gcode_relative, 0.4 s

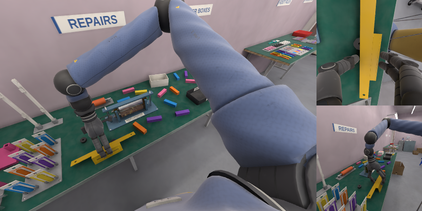R 485 116 795, -32 -5 -94, -93 -17 33, 55, tips 0 -40 176, 15 38 178, -15 38 178. Base. Camera 132 -32 1371, 66 -26 -71, -36 -93 0

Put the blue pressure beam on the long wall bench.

G91 G1 X0.5 Y0.5 Z16.1 A0.0 B0.0 C0.0 S56.7
M100 (index) 0.0 1.1 0.0
